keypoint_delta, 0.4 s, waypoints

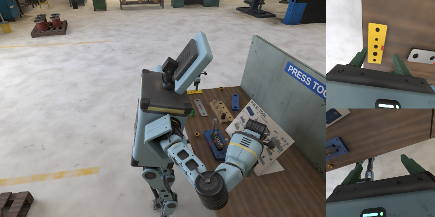R 363 772 614, 0 100 1, 6 1 -100, 110. L 304 1017 1694, 0 100 0, 6 0 -100, 73. Base. Camera 1087, 0 60 80, 100 0 0

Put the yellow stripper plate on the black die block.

R500500500 L495533515508500503492499501 B500500500
